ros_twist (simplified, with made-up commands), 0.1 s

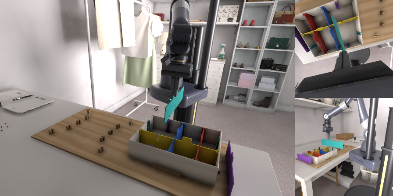R 399 257 227, 0 -1 -100, 34 -94 1, 2. Base. Camera 955 624 452, -68 -64 -36, -69 72 4

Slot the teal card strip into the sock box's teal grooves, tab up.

twist: {linear: {x: -0.002, y: 0.118, z: 0.001}, angular: {x: 0.04, y: 0.05, z: 1.89}}
gripper: {position: 0.000}
cmd_vel: {linear: {x: 0.000, y: 0.000}, angular: {z: 0.00}}
